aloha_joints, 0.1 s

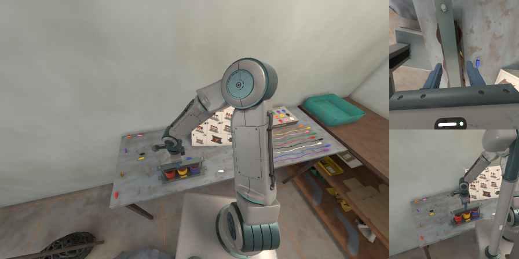R joints -10 32 44 128 -41 35 -22, 327 285 165, 1 0 -100, 96 29 1, 48. Torso joints 602. Base. Head 6 49. Camera 1 157 811, 66 7 -75, 10 -99 0
[-0.174, 0.561, 0.766, 2.229, -0.721, 0.604, -0.384, 0.43, 0.602, 0.000, 0.000, 0.000, 0.101, 0.850]

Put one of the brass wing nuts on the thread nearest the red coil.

[-0.293, 0.580, 0.757, 2.116, -0.651, 0.683, -0.250, 0.43, 0.602, 0.000, 0.000, 0.000, 0.103, 0.851]
